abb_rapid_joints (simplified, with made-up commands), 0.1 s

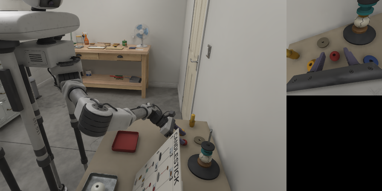R joints 53 91 -115 123 17 -70 -78, 799 7 45, 81 -12 -57, -14 -99 1, 59. Torso joints 662. Base. Camera 692 -688 617, -12 89 -44, 99 14 0
MoveAbsJ [53.4,90.7,-115.2,122.5,16.9,-70.1,-77.8], v10, fine, tool0;
g_MoveTo 59.4;
Set_torso [661.9];
Set_base [0.0,0.0,0.0];

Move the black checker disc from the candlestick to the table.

MoveAbsJ [56.7,94.8,-111.5,123.9,22.3,-69.1,-79.6], v300, fine, tool0;
g_MoveTo 73.6;
Set_base [-0.1,0.0,0.0];
